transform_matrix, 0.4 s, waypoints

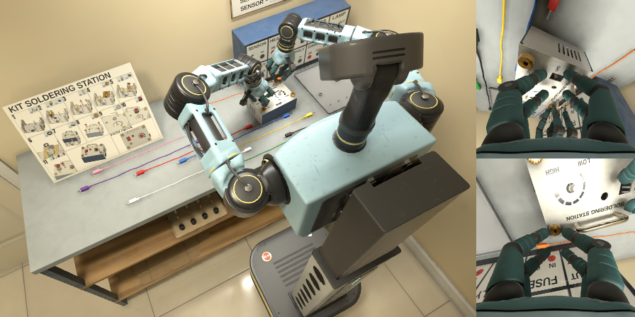R 593 -162 97, 8 10 -99, 13 99 11, 17, tips 18 -17 131, 19 17 131, -19 17 131, -19 -17 131. L 526 -48 92, 18 -32 -93, 87 49 0, 22, tips 19 19 131, 19 -20 131, -19 -19 131, -19 19 131. Base. Camera -211 353 963, 51 -20 -84, -43 -90 -5
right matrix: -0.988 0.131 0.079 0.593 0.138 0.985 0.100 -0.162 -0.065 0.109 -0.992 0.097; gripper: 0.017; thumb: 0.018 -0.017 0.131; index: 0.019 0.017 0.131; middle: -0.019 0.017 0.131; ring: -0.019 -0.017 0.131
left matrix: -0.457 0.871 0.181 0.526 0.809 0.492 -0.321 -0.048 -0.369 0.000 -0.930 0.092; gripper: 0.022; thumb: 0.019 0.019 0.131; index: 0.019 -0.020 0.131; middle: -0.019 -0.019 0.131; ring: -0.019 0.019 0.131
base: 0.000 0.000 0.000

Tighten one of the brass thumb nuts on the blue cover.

right matrix: -0.822 -0.566 0.066 0.592 -0.551 0.819 0.163 -0.150 -0.147 0.097 -0.984 0.089; gripper: 0.011; thumb: 0.019 -0.015 0.131; index: 0.019 0.013 0.131; middle: -0.019 0.010 0.131; ring: -0.019 -0.009 0.131
left matrix: -0.457 0.871 0.182 0.526 0.808 0.492 -0.323 -0.047 -0.371 0.000 -0.929 0.078; gripper: 0.020; thumb: 0.019 0.018 0.131; index: 0.019 -0.019 0.132
